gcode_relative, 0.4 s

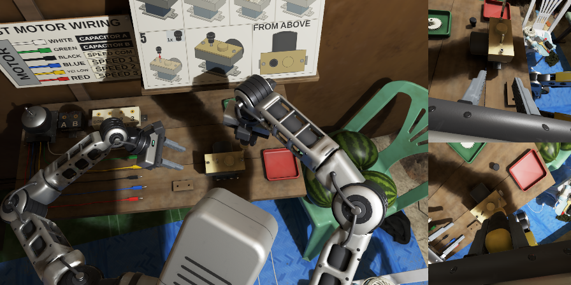R 483 -42 1017, 1 -1 -100, -14 -99 0, 29. L 441 132 887, 9 -73 -68, -99 -13 0, 46. Base. Camera 77 -43 1860, 40 8 -91, 20 -98 0

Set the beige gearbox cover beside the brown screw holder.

T1 G91 G1 X-0.2 Y1.0 Z-0.8 A0.0 B0.1 C-49.8 S18.8
